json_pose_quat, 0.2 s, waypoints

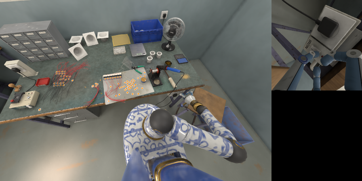R 312 -421 663, 87 -2 -50, 50 -1 87, 9, tips 0 0 146, 16 10 109, -16 9 109. Base. Camera 4 136 1481, 48 -11 -87, -22 -98 0
{"arm": {"position": [0.312, -0.421, 0.663], "rotation": [0.358, 0.617, 0.607, 0.351], "gripper": 0.009, "thumb": [0.000, 0.000, 0.146], "index": [0.016, 0.010, 0.109], "middle": [-0.016, 0.009, 0.109]}, "base": [0.000, 0.000, 0.000]}

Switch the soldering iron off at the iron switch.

{"arm": {"position": [0.291, -0.420, 0.659], "gripper": 0.010, "thumb": [0.000, 0.000, 0.147], "index": [0.016, 0.009, 0.109], "middle": [-0.016, 0.010, 0.108]}}
